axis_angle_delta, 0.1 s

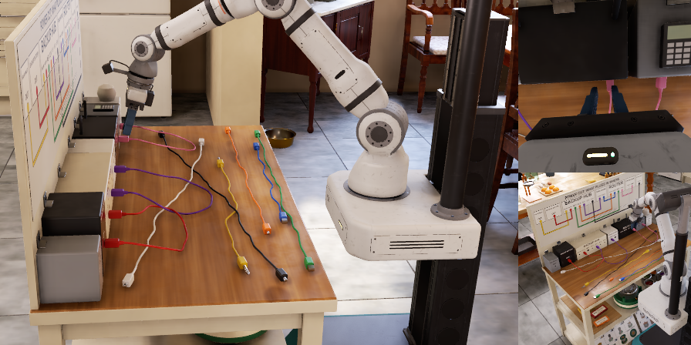R 685 -234 838, 27 1 -96, 5 -100 0, 25. Base. Camera 555 1654 1471, -11 -92 -37, -99 11 3

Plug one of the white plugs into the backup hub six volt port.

position: -0.7 4.1 1.0; rotation: -0.11 0.04 0.99 4.6
base: 0.0 0.0 0.0
